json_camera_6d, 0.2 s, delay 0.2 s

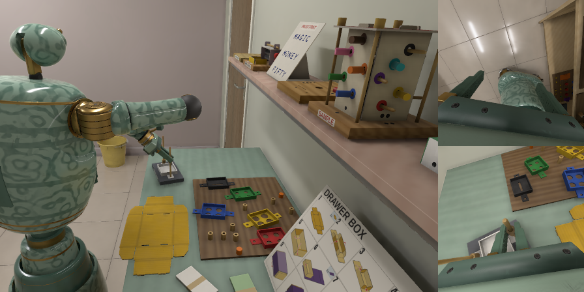R -210 53 1297, 68 64 37, 12 40 -91, 16. L -656 158 1480, -4 92 40, 92 19 -34, 110. Base. Camera 1482, 4 -92 -40
{"right": {"position": [-0.210, 0.053, 1.297], "rotation": [0.727, -0.660, -0.190, 0.122, 0.396, -0.910], "gripper": 0.016}, "left": {"position": [-0.656, 0.158, 1.480], "rotation": [0.384, -0.351, 0.854, 0.923, 0.187, -0.338], "gripper": 0.110}, "base": [0.000, 0.000, 0.000]}

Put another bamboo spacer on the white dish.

{"right": {"position": [-0.213, 0.111, 1.323], "rotation": [0.729, -0.658, -0.188, 0.125, 0.399, -0.909], "gripper": 0.000}, "left": {"position": [-0.656, 0.158, 1.480], "rotation": [0.383, -0.351, 0.854, 0.923, 0.186, -0.337], "gripper": 0.110}, "base": [0.000, 0.000, 0.001]}
